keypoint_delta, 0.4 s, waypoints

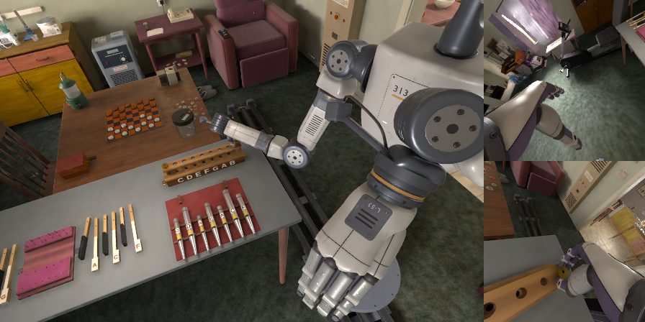R -114 905 940, 0 100 0, 50 0 87, 20, tips 15 30 124, 23 66 125, 6 64 125, -10 42 57, -22 41 51. L 91 400 161, 0 100 0, 74 0 67, 96, tips 15 12 123, 21 -106 124, 4 -106 125, -13 -107 122, -28 -104 102. Base. Camera 1816, -7 74 67, 100 10 0

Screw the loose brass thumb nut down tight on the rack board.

R499499500516501477485500525t500491500i500508500m500510500r500499503l500499503 L500500500 B500500500
